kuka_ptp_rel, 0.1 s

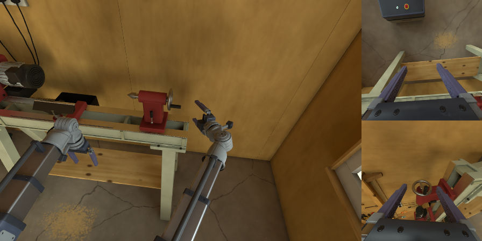R joints 21 115 115 70 -49 -160, 845 -295 1078, 87 42 -26, -28 0 -96, 80. L joints 0 77 95 0 -90 0, 622 170 902, 0 0 -100, 0 100 0, 80. Torso joints 651. Camera 190 -264 1678, 70 4 -71, 11 -99 5

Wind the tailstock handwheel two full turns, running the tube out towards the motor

END
